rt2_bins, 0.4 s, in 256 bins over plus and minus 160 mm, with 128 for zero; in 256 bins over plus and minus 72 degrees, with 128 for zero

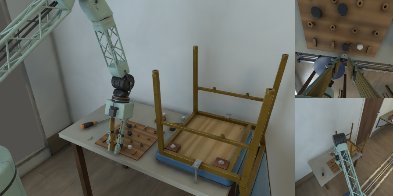R 239 -524 48, -25 26 -93, -73 -68 0, 30. Base. Camera -765 -489 803, 88 -19 -44, -24 -97 -6

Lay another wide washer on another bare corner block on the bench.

0 128 127 115 128 128 128 212 128 128 128
